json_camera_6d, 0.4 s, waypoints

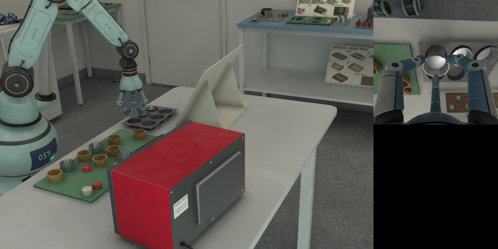R -216 -62 1934, 5 92 40, 83 -26 49, 49, tips 0 -32 146, 28 16 146, -28 16 146. Base. Camera 1520, -5 -92 -40
{"arm": {"position": [-0.216, -0.062, 1.934], "rotation": [-0.550, -0.305, 0.778, 0.834, -0.259, 0.488], "gripper": 0.049, "thumb": [0.000, -0.032, 0.146], "index": [0.028, 0.016, 0.146], "middle": [-0.028, 0.016, 0.146]}, "base": [0.000, 0.000, 0.000]}

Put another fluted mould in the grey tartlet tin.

{"arm": {"position": [-0.214, -0.030, 1.948], "rotation": [-0.550, -0.306, 0.777, 0.834, -0.259, 0.488], "gripper": 0.034, "thumb": [0.000, -0.027, 0.145], "index": [0.024, 0.013, 0.145], "middle": [-0.023, 0.013, 0.144]}, "base": [0.000, 0.000, 0.000]}
